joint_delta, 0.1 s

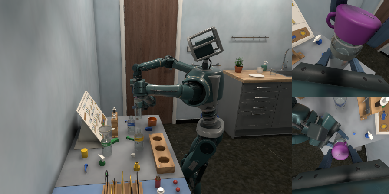R joints 107 1 -104 66 -68 85 -52, 506 43 235, 0 1 -100, 91 41 1, 49. L joints 97 32 -127 118 1 -48 109, 513 38 136, 76 -44 -48, -50 -87 0, 54. Torso joints 449. Base. Camera -165 1419 753, 38 -87 -33, -92 -40 1

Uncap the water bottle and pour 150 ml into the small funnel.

R493502518498487515346491 L499503501502497499502490 B500500500
